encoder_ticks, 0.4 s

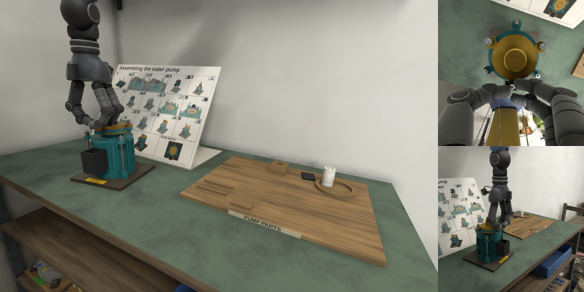R joints 99 22 -125 115 -57 -5 -89, 620 -59 162, 0 0 -100, -4 -100 0, 2, tips 0 -12 159, 15 14 161, -15 10 160. Torso joints 904. Base. Camera 141 -498 303, 93 20 -30, 22 -97 4
3176,2298,623,3358,1394,1991,1040,2,0,-12,159,15,14,161,-15,10,160,904,0,0,2048

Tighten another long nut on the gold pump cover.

3173,2298,627,3356,1388,1990,1076,0,0,-2,152,15,3,155,-15,2,155,904,0,0,2048
